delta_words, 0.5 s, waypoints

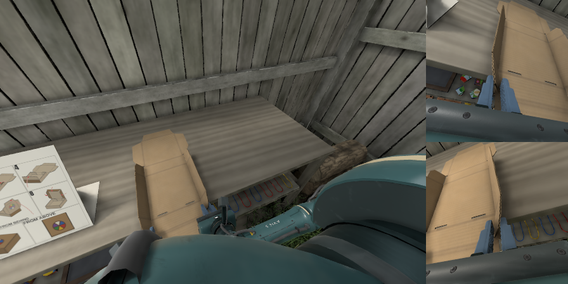R -25 555 241, -37 56 74, 92 9 39, 13. L -208 552 155, -27 56 78, 91 -10 39, 14. Base. Camera 1408, 0 69 73, 100 0 0

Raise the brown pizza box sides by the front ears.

R right 16 down 2 away 18 tipnear 23 ccw 5 tipleft 14 open 37 L left 24 down 1 away 2 tipnear 5 cw 5 tipright 26 open 36
